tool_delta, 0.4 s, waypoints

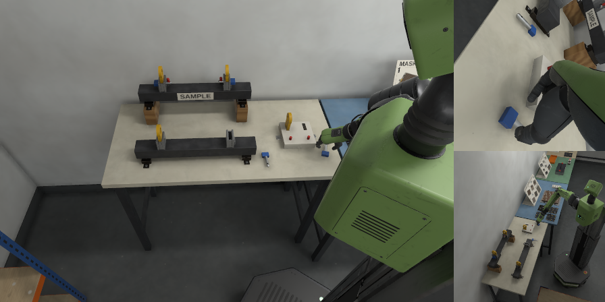R 439 955 820, 13 94 31, -98 7 21, 28, tips 15 17 124, 15 76 125, 6 43 74, -10 40 66. Base. Camera 1006, 1 77 64, 100 -2 0

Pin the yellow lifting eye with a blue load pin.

R510495519497496503499t500500500i500499500m500500500r500500500 B500500500
